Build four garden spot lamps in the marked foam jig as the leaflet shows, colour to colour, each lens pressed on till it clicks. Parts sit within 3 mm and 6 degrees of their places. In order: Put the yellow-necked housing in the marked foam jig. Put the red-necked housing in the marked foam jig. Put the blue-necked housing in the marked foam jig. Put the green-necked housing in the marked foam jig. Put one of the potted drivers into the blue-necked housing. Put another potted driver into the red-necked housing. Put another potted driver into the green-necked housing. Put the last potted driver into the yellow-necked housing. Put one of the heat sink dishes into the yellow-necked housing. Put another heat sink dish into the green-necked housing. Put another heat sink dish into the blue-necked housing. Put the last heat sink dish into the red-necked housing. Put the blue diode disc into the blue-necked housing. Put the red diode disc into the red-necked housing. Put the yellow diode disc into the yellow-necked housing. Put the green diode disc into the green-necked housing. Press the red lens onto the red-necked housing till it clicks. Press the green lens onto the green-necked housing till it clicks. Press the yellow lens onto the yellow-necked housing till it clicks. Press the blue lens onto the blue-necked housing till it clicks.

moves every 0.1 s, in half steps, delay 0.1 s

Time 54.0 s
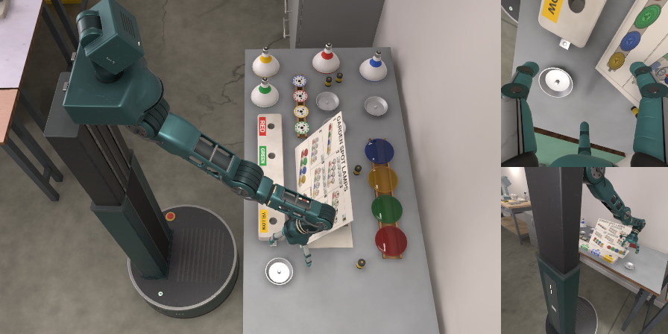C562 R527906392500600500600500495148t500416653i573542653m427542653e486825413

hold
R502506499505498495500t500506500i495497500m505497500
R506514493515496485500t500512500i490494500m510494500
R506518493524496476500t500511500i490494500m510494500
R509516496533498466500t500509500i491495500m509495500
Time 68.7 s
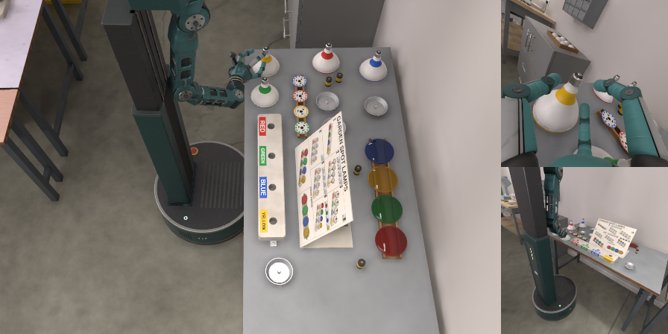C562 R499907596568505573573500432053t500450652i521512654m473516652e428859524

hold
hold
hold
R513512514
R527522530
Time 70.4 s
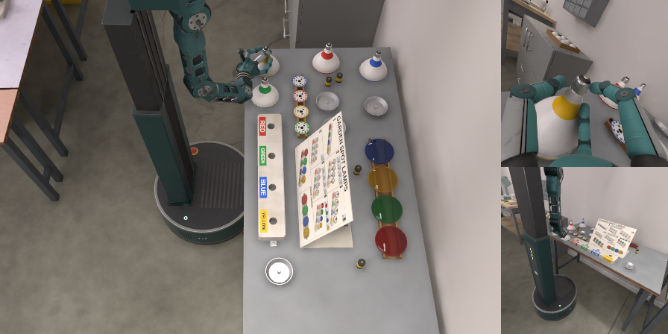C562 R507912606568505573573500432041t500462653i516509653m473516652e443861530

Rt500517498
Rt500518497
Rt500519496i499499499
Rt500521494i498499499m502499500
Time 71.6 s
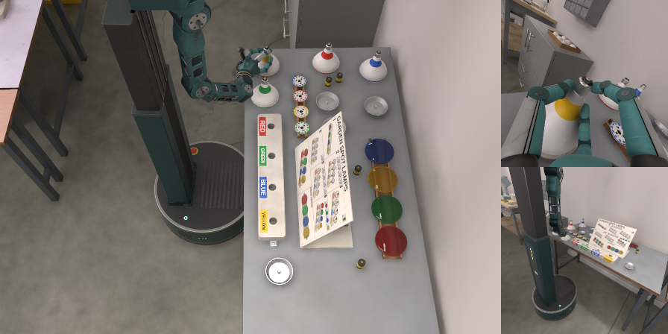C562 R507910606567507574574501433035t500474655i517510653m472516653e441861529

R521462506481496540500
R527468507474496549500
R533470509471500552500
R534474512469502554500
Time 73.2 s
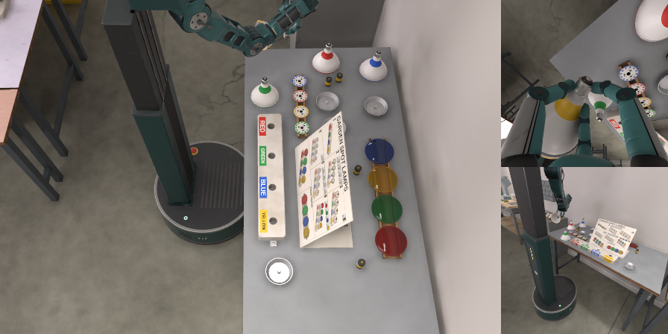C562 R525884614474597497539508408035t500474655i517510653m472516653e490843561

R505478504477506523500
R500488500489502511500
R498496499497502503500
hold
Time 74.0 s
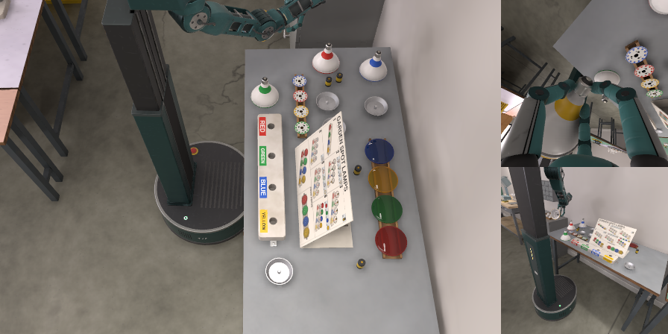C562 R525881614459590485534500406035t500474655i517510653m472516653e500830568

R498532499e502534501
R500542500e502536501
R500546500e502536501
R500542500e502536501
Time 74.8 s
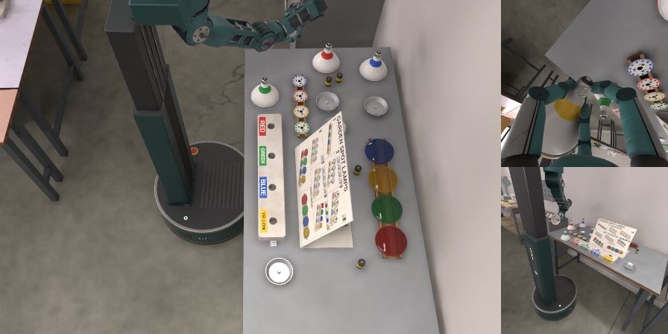C562 R525898614459590485534500406035t500474655i517510653m472516653e500845568

R500536500e502536501
R500534500e502536501
R500532500e502536501
R500536500e502536501
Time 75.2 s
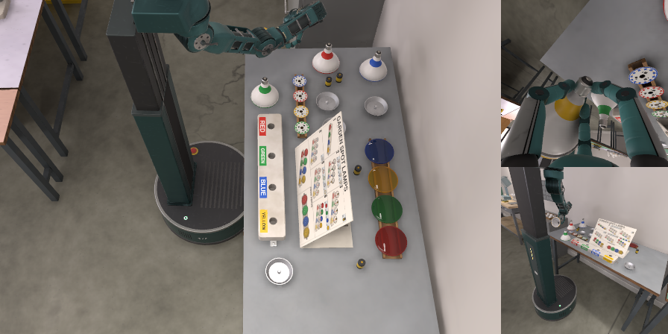C562 R525906614459590485534500406035t500474655i517510653m472516653e500853568

R500538500e502536501
R501536498e502536501
R501534498e502536501
R500536500e502536501
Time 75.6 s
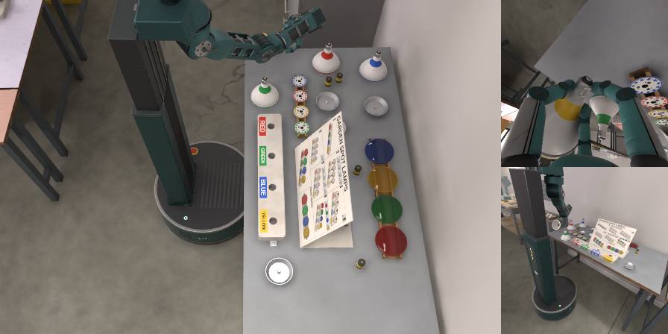C562 R525914614460590485534500406035t500474655i517510653m472516653e500861568

R498536499e501536502
R500532500e499536502
R500524500e501536502
R500512500e501524502
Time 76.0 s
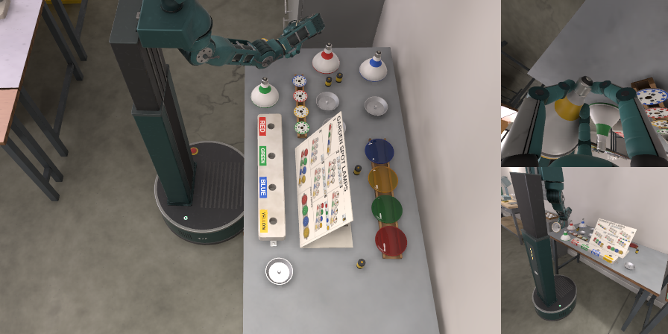C562 R525921614459590485534500406035t500474655i517510653m472516653e500869568

Re501508502
hold
hold
hold
R501514498t500509497m501499499
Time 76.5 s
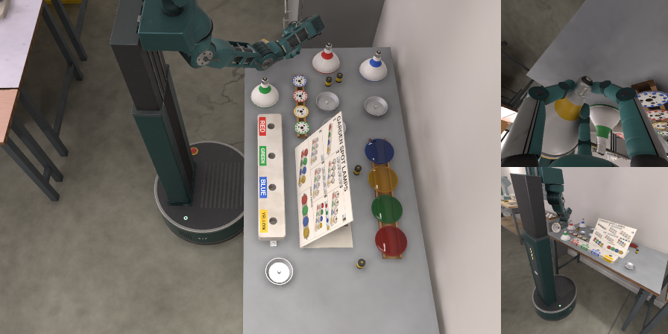C562 R525922614460590485534500406035t500474655i517510653m472516653e500872568

R501528498t500505498i495497498m501500500
R501534498
R500530500t500508498i496498499
R500522500i497499499
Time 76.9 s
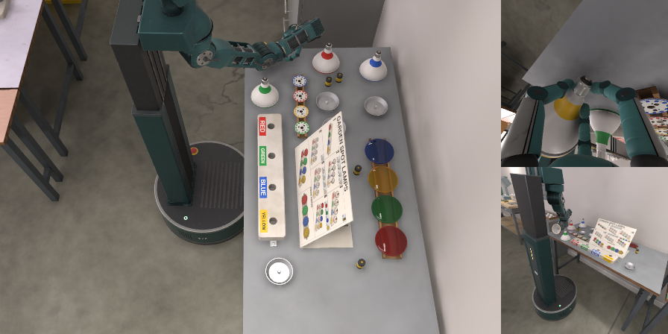C562 R525927614459590485534500406036t500472655i516509652m472516653e500872568

R500516500t500508498
R500508500
hold
hold
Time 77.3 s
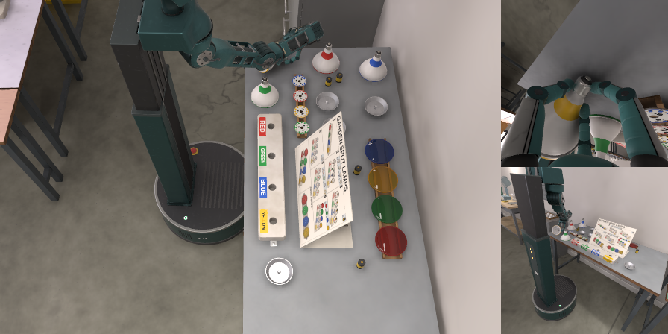C562 R525931614459590485534500406036t500472656i516509653m472516653e500872569

Rt500495499
Rt500496498i496498498
Rt500496498
Rt500496498
Rt500494499
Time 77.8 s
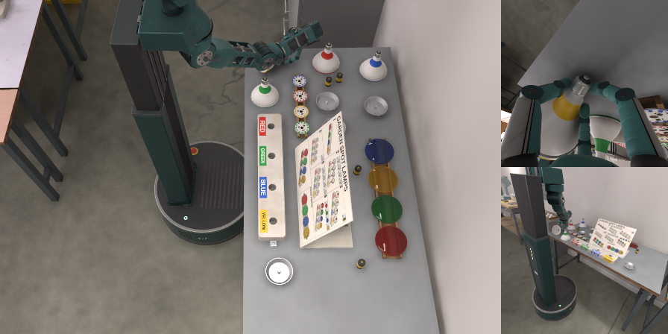C562 R525931614459590485534500406037t500467654i514508651m472516653e500872568

Rt500490501
Rt500489501
Rt500493500
Rt500499499
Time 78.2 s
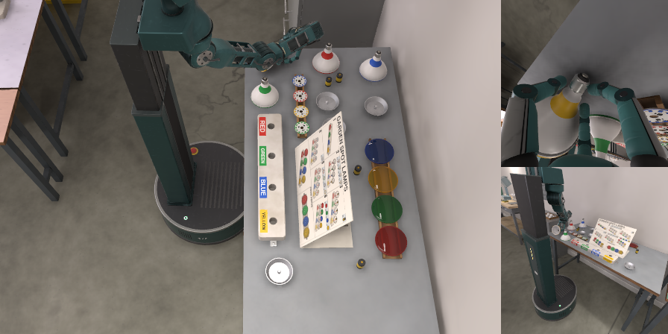C562 R525931614459590485534500406043t500457654i513507651m472516653e500872568

Rt500502499
hold
hold
R505480497t500504500i521512502m493504500
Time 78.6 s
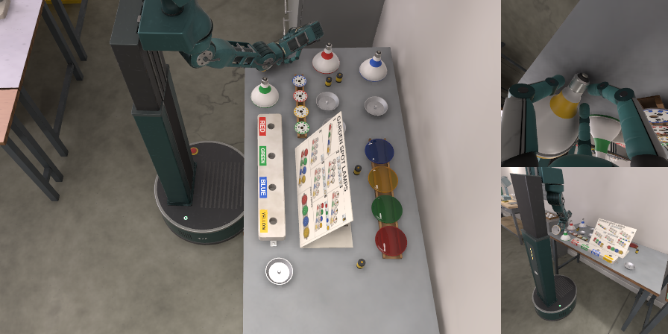C562 R525931614459590485534500406043t500456653i513507651m472516653e500872568

R510460494501498498500t500499500i526515502m489507500
R512452493503498488500t500492500i528516501m485509500
R510454492508496479500t500486500i522512500m484509500
R503456490513494468500t500483499i518511499m484509499
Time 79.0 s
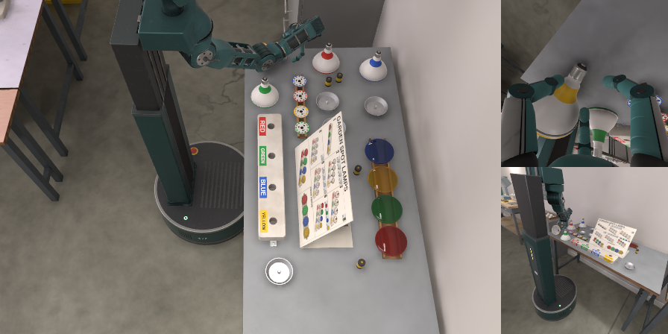C562 R527922613465593487535500406075t500453653i539522653m460523653e500873568

R497458489516494459500t500483499i517510499m484509499
R487456486517494453500t500482500i516509500m484510500
R480450484518494449500t500486500i514508500m486508500
R471448484517492447500t500491500
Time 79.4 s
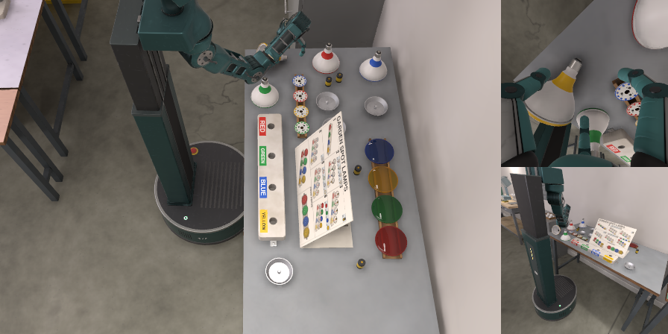C562 R527913610498600498540499408121t500430653i560534653m441534653e489884562

R463448485515490446500
R450452486513488445500t500498500
R437458487511486445500
R426476490509484446500
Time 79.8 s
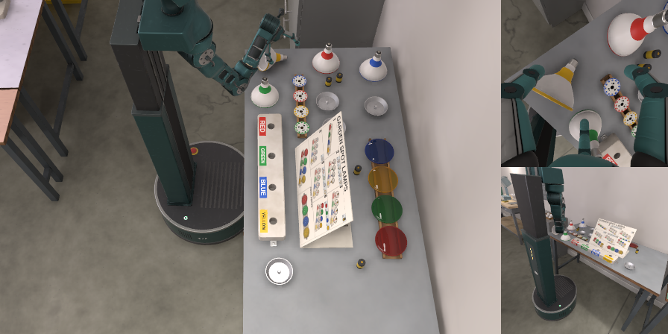C562 R519902607538592511545492411134t500424653i566538653m435538653e474894556

R417498492506484448500
R421522493504482447500
R429544493500480446500
R446562493496482447500
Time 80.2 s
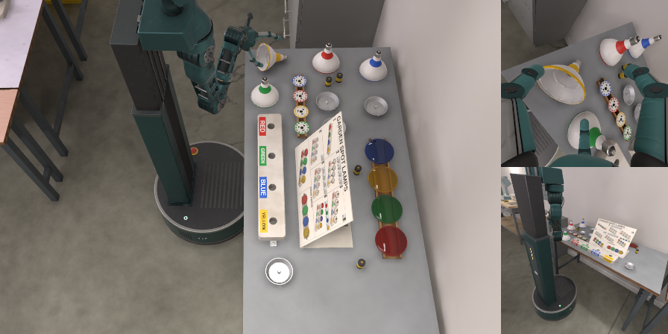C562 R502903606569569522550476417135t500424653i566538653m435538653e450902539

R460572493495482449500
R474566497497482458500
R485550500500486471500
R493530502500492485500
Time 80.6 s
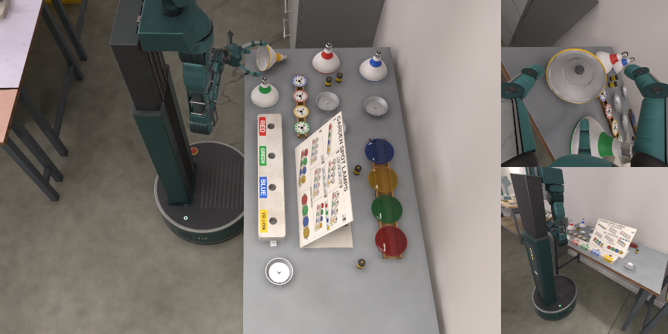C562 R495916605586542530548456425135t500424653i566538653m435538653e442900513

hold
hold
R500500500500500500500
hold
hold
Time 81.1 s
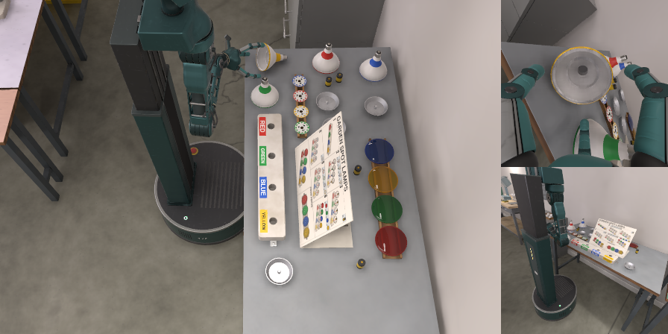C562 R494918605587538532548453426135t500424653i566538653m435538653e442900510

R508504508502502501500
R519510520502504501500
R528516524500506500500
R531518523
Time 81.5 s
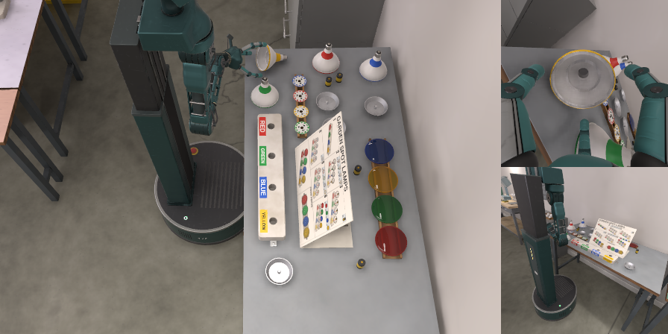C562 R497920608587538530547454424135t500424653i566538653m435538653e442900512

R529514516500502500500
R525510509
R515506504
R506502502
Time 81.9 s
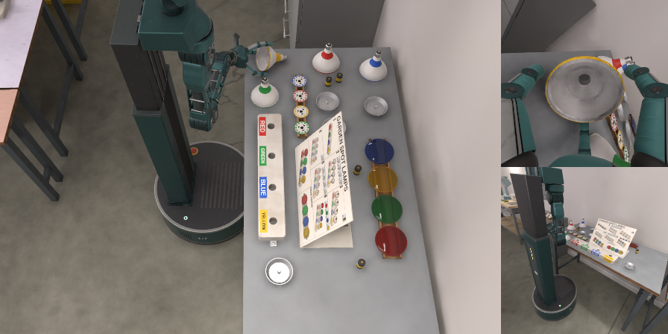C562 R503923611588538529545454424135t500424653i566538653m435538653e442901518

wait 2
Rt500505500i497498500m503498500
Rt500506500i496498500m504498500
Ri496498500
Ri496498500m504498500
Rt500502500i496498500m504498500
Ri496498500m504498500
Rt500502500i496498500m504498500
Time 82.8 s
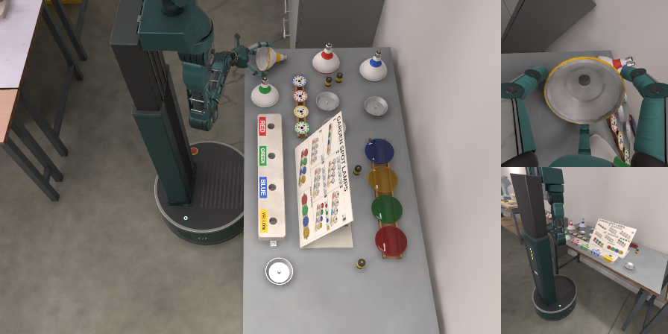C562 R503923611588538529545454424122t500430653i560535653m440534653e442901518

Rt500503500i496498500m504498500
Rt500503500i496498500m504498500
Rt500499500i496498500m499500500
Rt500504501i494497501m506497501
Rt500512501i486492501m515491501
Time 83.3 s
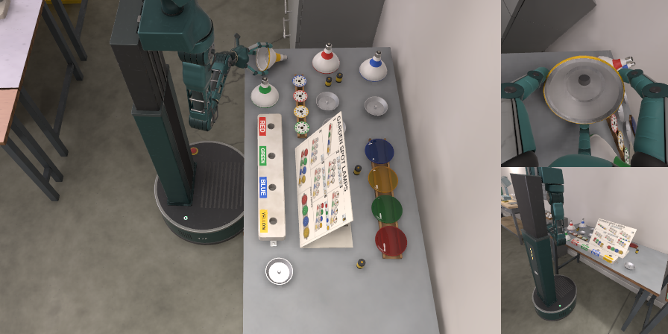C562 R503923611588538529545454424116t500431653i556532652m443533652e442901518

Rt500519500i478487499m524486499
Rt500519500i478487499m524486499
R502494501502502501500
R505478495503510503500m522487499
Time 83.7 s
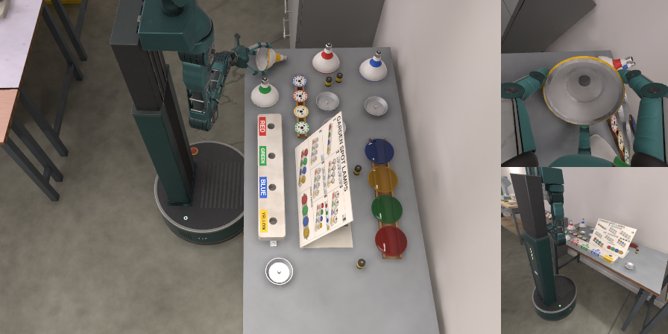C562 R503923611588539529545454424110t500434653i553531653m446531653e442901518

R515462490509520507500m522487499
R531456479516536511500m522486499
R546456469520550512500
R555458459522556512500
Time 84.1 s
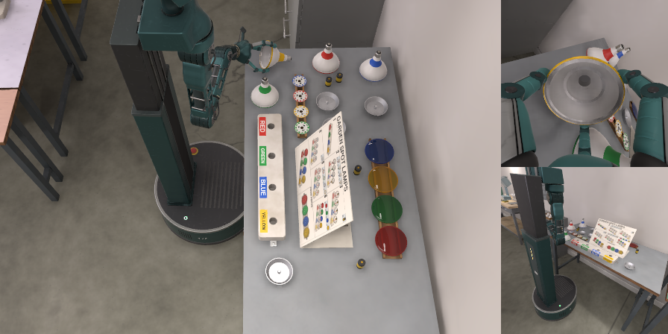C562 R508915607590542514531464412110t500434653i553531653m446531653e443902522

R559458452522556510500
R561458444522556510500m522486499
R561460438522558510500i480487499m522486499
R558462433522558510500i480487499m522486499
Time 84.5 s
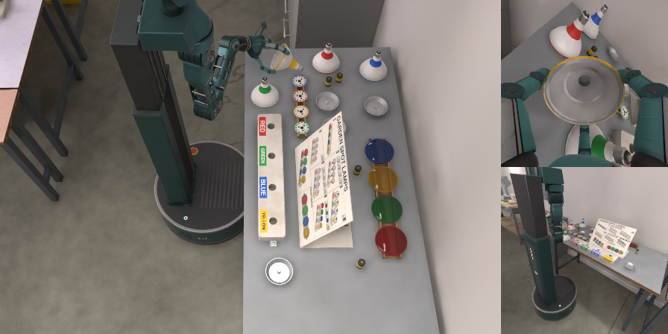C562 R521906595585551484493481402110t500434653i553531653m446531653e446902532

R556462426522558510500i480487499m521485499
R550464416520558510500i480487499m521485499
R542466408520558512500i480487499m521485499
R533470395520558512500i480487499m521485499
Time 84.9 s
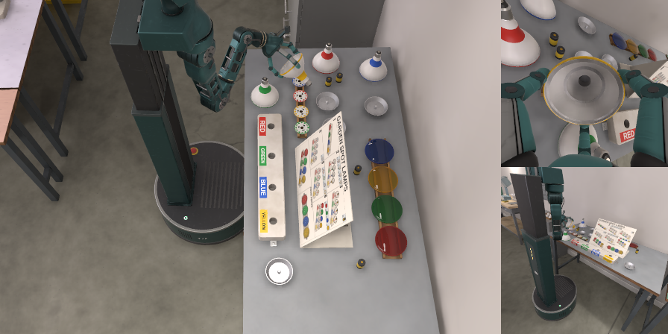C562 R532899577567562459452494413110t500434653i553531653m446531653e453902542

R524474384518556511500i480487499m521485499
R511478378516554511500i480487499m521485499
R500482373516552511500i480487499m521485499
R492488373516550511500i480487499m521484499
